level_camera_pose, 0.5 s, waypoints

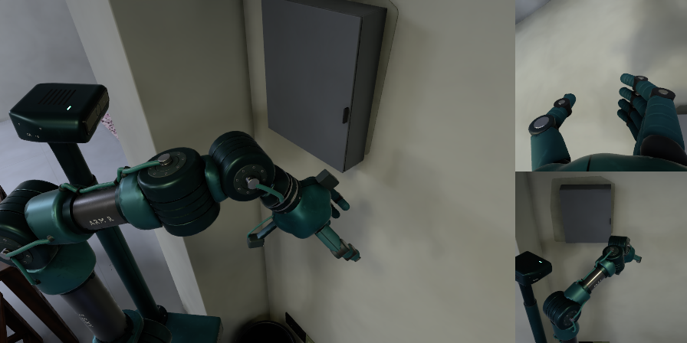R 109 470 402, 61 77 18, -28 0 96, 69, tips 0 -51 145, 35 36 147, 12 36 147, -12 36 147, -35 36 147. Camera 1818, -4 63 78, 100 7 0
R527618350561577518472500596069t500500500i500500500m500500500r500500500l500500500

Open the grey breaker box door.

R527603360576553537455501589033t500520500i500482500m500482500r500482500l500482500
